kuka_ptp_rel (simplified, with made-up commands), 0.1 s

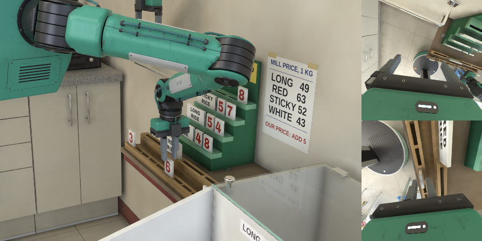R joints 78 46 -113 119 -114 67 -1, 437 -198 83, -1 0 -100, 99 -17 -1, 24. L joints 93 38 -79 90 -88 102 -127, 635 202 400, 0 0 -100, 0 -100 0, 110. Torso joints 751. Base. Camera -446 -1345 675, 60 74 -31, 78 -62 2

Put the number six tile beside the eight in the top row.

R: PTP_REL {A1 -0.36, A2 -0.12, A3 -0.09, A4 -0.31, A5 -0.33, A6 -0.24, A7 0.00}
